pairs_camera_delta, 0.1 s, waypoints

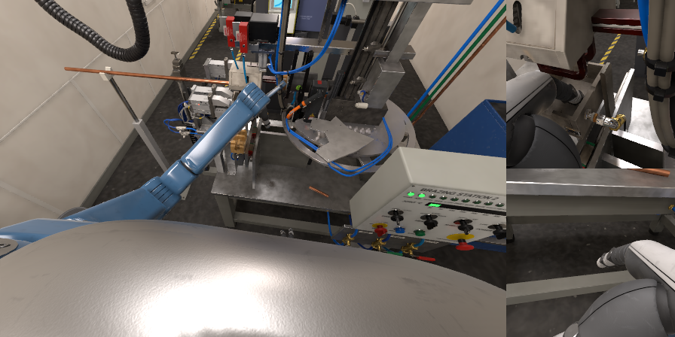R 93 413 1022, -37 35 86, 63 -59 51, 136, tips 86 -28 159, 33 175 164, 6 212 151, -14 54 83, -30 53 77. L 39 -218 903, 38 37 85, 56 64 -53, 131, tips 21 -28 176, 32 -163 171, 4 -199 162, -14 -54 83, -30 -54 78. Camera 1601, 0 -57 -82

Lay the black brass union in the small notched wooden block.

R: position x=-1 y=+0 z=+0 rotation rx=+0.0 ry=+0.1 rz=+0.0 thumb thumb_x=+0 thumb_y=+0 thumb_z=+0 index index_x=+0 index_y=+0 index_z=+0 middle middle_x=+0 middle_y=+1 middle_z=+0 ring ring_x=+0 ring_y=-1 ring_z=+0 little little_x=+1 little_y=+0 little_z=+0 | L: position x=-1 y=+0 z=+0 rotation rx=+0.1 ry=+0.0 rz=+0.0 grip=+1 thumb thumb_x=+0 thumb_y=+0 thumb_z=+0 index index_x=-4 index_y=-5 index_z=-3 middle middle_x=+4 middle_y=+5 middle_z=+4 ring ring_x=+0 ring_y=+0 ring_z=+0 little little_x=+1 little_y=+0 little_z=+0
